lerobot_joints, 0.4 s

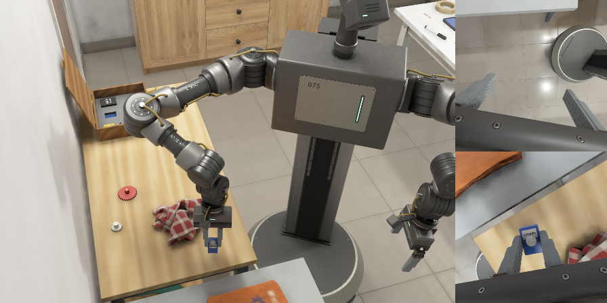R joints 90 44 -111 121 -64 -23 -33, 476 -268 869, 24 6 -97, 26 -97 0, 29. L joints 118 43 -122 127 -60 9 -83, 441 252 1000, 4 -14 -99, -96 -27 0, 110. Torso joints 749. Base. Camera 1288 0 2111, -68 -19 -71, -27 96 1
{"right_j1.pos": 89.8, "right_j2.pos": 44.3, "right_j3.pos": -110.6, "right_j4.pos": 120.6, "right_j5.pos": -64.2, "right_j6.pos": -23.0, "right_j7.pos": -32.8, "right_grip.pos": 26, "left_j1.pos": 118.5, "left_j2.pos": 42.5, "left_j3.pos": -122.0, "left_j4.pos": 127.0, "left_j5.pos": -59.7, "left_j6.pos": 8.6, "left_j7.pos": -82.6, "left_grip.pos": 100, "t1.pos": 749.3, "forward.pos": 0.0, "left.pos": 0.0, "turn_left.pos": 0.0}

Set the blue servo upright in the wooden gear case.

{"right_j1.pos": 98.1, "right_j2.pos": 44.8, "right_j3.pos": -108.3, "right_j4.pos": 125.4, "right_j5.pos": -70.2, "right_j6.pos": -15.4, "right_j7.pos": -26.7, "right_grip.pos": 0, "left_j1.pos": 118.3, "left_j2.pos": 42.5, "left_j3.pos": -122.0, "left_j4.pos": 127.0, "left_j5.pos": -59.6, "left_j6.pos": 8.5, "left_j7.pos": -82.7, "left_grip.pos": 100, "t1.pos": 750.2, "forward.pos": 0.0, "left.pos": 0.0, "turn_left.pos": 0.0}
